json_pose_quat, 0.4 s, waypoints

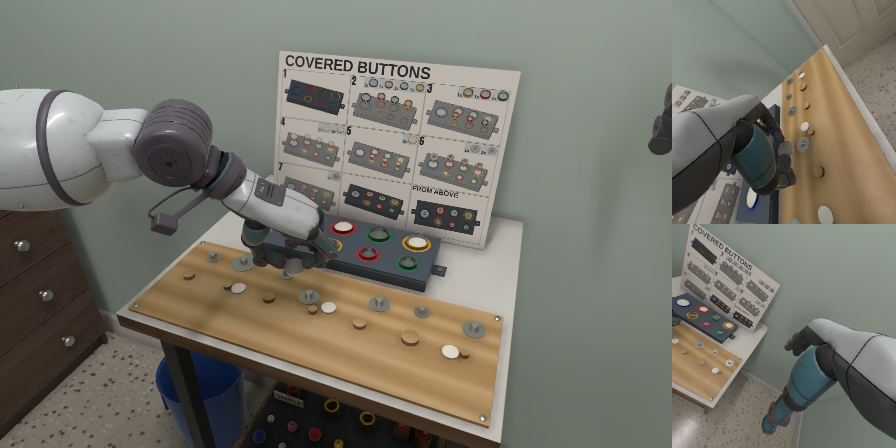R 662 -413 326, 0 0 -100, 100 0 0, 119, tips 21 -14 152, 30 130 154, 6 130 155. L 773 -18 52, 28 1 -96, -26 96 -6, 12, tips 25 -34 134, 26 -78 136, 9 -54 82. Camera 283 -259 486, 78 28 -55, 34 -94 -1
{"right": {"position": [0.662, -0.413, 0.326], "rotation": [0.001, 0.707, 0.707, 0.000], "gripper": 0.119, "thumb": [0.021, -0.014, 0.152], "index": [0.030, 0.130, 0.154], "middle": [0.006, 0.130, 0.155]}, "left": {"position": [0.773, -0.018, 0.052], "rotation": [0.139, -0.134, 0.981, -0.013], "gripper": 0.012, "thumb": [0.025, -0.034, 0.134], "index": [0.026, -0.078, 0.136], "middle": [0.009, -0.054, 0.082]}}

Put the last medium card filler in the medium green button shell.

{"right": {"position": [0.663, -0.413, 0.325], "rotation": [0.000, 0.707, 0.707, 0.000]}, "left": {"position": [0.868, -0.068, 0.051], "rotation": [0.070, -0.118, 0.991, -0.009], "gripper": 0.000, "thumb": [0.025, -0.037, 0.132], "index": [0.027, -0.074, 0.134]}}
